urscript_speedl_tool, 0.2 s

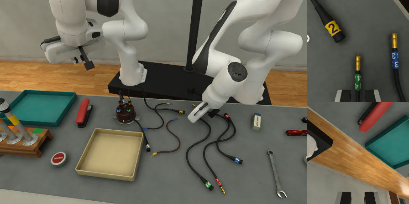R -289 319 603, -26 91 33, -79 0 -61, 15. L 191 579 558, -24 94 26, 73 0 69, 16. Camera 1440, -2 67 74, 100 3 0

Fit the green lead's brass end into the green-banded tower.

speedl(in_tool([0.000, 0.000, 0.000, 0.00, 0.00, 0.00]), a=5) # right
rq_move(206) # right
speedl(in_tool([-0.002, -0.001, 0.075, 0.00, 0.00, 0.00]), a=5) # left
rq_move(205) # left
